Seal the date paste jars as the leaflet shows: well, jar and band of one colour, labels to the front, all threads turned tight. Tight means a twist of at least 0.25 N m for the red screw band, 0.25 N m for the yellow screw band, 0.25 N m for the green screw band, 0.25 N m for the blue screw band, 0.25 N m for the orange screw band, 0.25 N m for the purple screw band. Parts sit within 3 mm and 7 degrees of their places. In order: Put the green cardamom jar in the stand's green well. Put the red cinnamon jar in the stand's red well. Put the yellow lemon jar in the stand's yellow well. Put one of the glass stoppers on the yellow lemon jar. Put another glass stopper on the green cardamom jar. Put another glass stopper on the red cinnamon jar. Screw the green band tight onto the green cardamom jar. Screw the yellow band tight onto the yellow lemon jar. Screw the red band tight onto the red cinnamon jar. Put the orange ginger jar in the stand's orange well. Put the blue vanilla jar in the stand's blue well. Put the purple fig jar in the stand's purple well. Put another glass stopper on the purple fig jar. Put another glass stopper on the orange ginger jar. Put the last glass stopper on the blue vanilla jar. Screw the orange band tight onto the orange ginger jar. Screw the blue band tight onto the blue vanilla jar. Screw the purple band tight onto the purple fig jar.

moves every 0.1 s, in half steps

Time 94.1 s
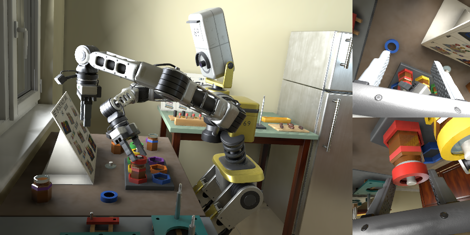C513 R476614533559574469546500589055e463567619 L431578509500600500462500592069e498536485

hold
hold
R500502500500500500511
hold
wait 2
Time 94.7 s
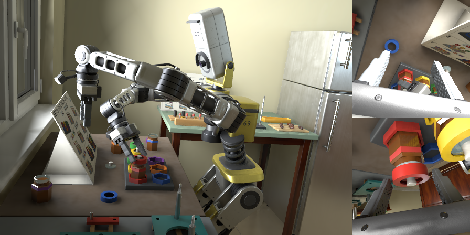C513 R476614533559574469546500589066e463567619 L431578509500600500462500592069e498536485

R500500500503482508500
R501502502506448520500
R501504502508424529500
R501504502504416534500
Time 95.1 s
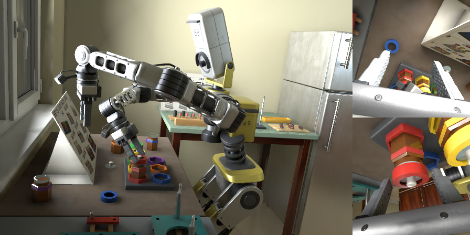C513 R476614533556582490516501599066e467564607 L431578509500600500462500592069e498536485

R498502501500414534500
R498502501494414533500
R498504501490414531500e524466471
R498504501484414530500
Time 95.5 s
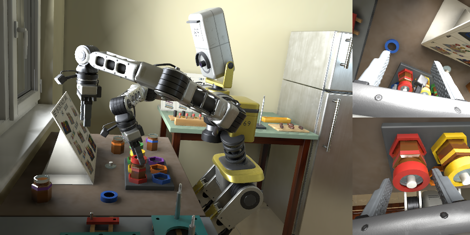C513 R476615533532593516454501589066e474558595 L431578509500600500462500592069e498536485

R497504499479416526500
R497504499476416522500
R497502499472416519500
R499502498469416514500
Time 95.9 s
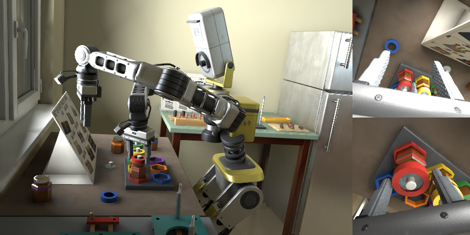C513 R476616533505599510411500545066e472553599 L431578509500600500462500592069e498536485

R501500497477434509478
R500500500488466504500
hold
hold
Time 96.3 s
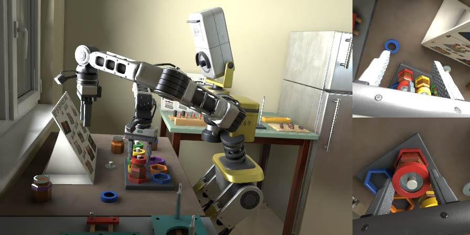C513 R476616533500600500401500516056e469553605 L431578509500600500462500592069e498536485

R500502500502528499500
R500502500500574500500
R500504500500608500500
R500504500499620498500e504482499
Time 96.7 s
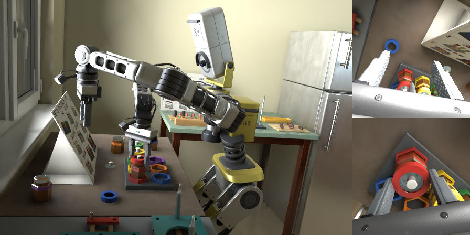C513 R476616533499600500418499558056e469552604 L431578509500600500462500592069e498536485

R500504500499622498500
R500504500500620500500
R500504500500620500500 L500500500
R500504500500622500500
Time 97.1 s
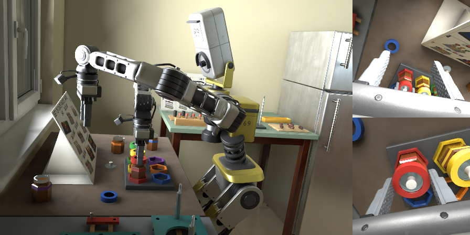C513 R476616533500600501493499600056e470548603 L431578509500600500462500592069e498536485

R500504500500622500500
R500504500498620501500
R500502500498620501500
R500504500498620501500e511474495
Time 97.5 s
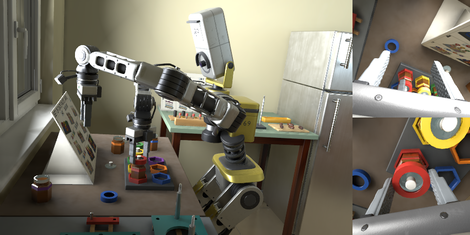C513 R476616533500600500573500569056e472545603 L431578509500600500462500592069e498536485

R500504500500622500500
R500504500501622502500
R500504500501620502500
R500504500501620502500
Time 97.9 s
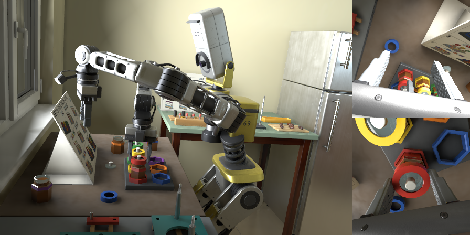C513 R476616533500600500599500487056e474540602 L431578509500600500462500592069e498536485

R500504500501622502500
R500504500501622502500
R500504500501620502500e513482494
R498504501500620500500
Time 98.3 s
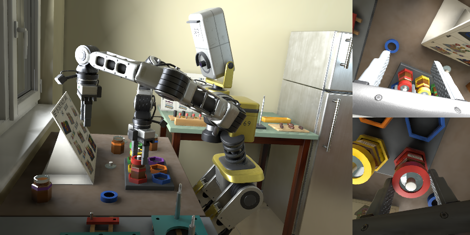C513 R476617533500600500553500415056e477536600 L431578509500600500462500592069e498536485

R498504501500620500500e502498499
R500504500501622502500e499504498
R500504500503622501500e501504497
R500504500502620499500e501502497
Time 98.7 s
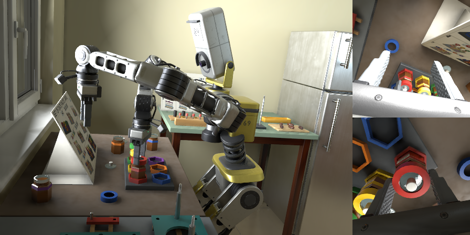C513 R476617533500600500468500405056e477535600 L431578509500600500462500592069e498536484

R500504500502620499500e503498498
R498504501500620500500
R499504503500594500500
R498504501502548499500
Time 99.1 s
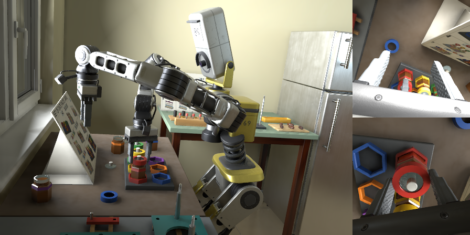C513 R476617533500600499409499458056e479533599 L431578509500600500462500592069e498536484

R498502501502514499500
hold
hold
R501502502500500500511
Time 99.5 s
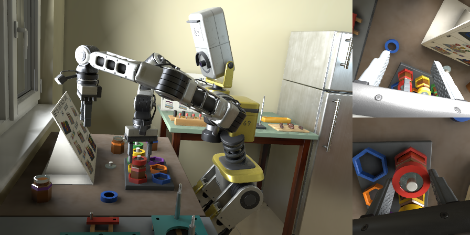C513 R476617533500600500407500464056e479533599 L431578509500600500462500592069e498536484

hold
R500502500
hold
R500500500500474500500
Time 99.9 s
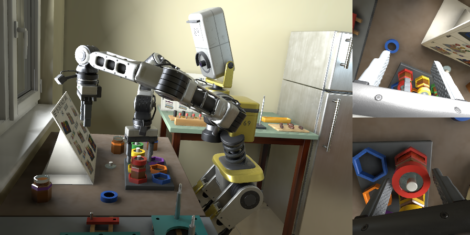C513 R476617533500600500407500462067e479533599 L431578509500600500462500592069e498536484

R500498500500430500500
R500498500500398500500
R500500500500388500500
R500502500500386500500
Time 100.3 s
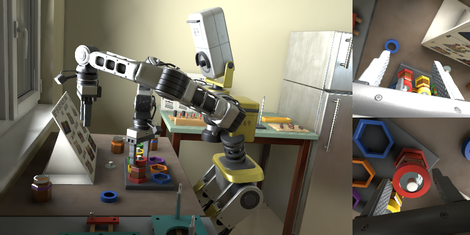C513 R476617533500600500456500410067e476537601 L431578509500600500462500592069e498536484

R500500500500386500500
R500500500500388500500
R500500500500388500500
R500500500500386500500
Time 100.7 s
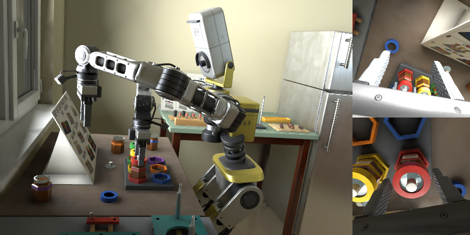C513 R476617533500600500537500407067e473542602 L431578509500600500462500592069e498536484

R500500500500386500500
R500500500500386500500
R499500498500386500500
R500500500500386500500
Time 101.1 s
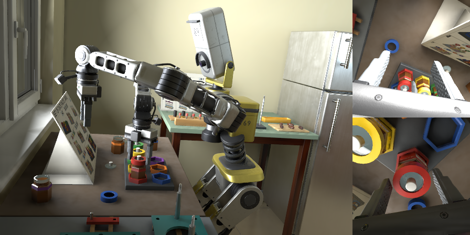C513 R476617533500600500594500465067e471546603 L431578509500600500462500592069e498536484

R500500500500386500500
R500500500500386500500
R500500500500388500500
R500502500500388500500
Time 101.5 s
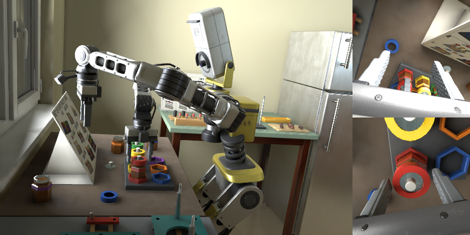C513 R476617533500600500589500545067e470550604 L431578509500600500462500592069e498536484

R500502500500386500500
R500500500500386500500
R500500500500386500500
R500500500500386500500
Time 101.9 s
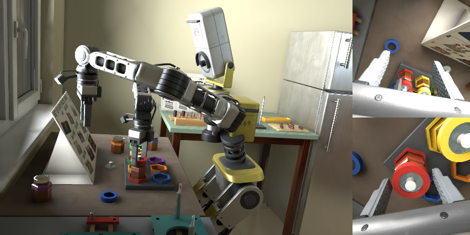C513 R476617533500600500526500597067e469553604 L431578509500600500462500592069e498536484

R500500500500386500500
R500500500502412499477
R500500500500456500500
R500500500500488500500
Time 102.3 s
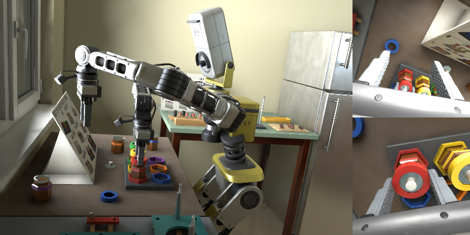C513 R476617533500600500476500597055e469555604 L431578509500600500462500592069e498536484

hold
R500500500500526500500
R500502500500572500500e503486501
R500502500500606500500
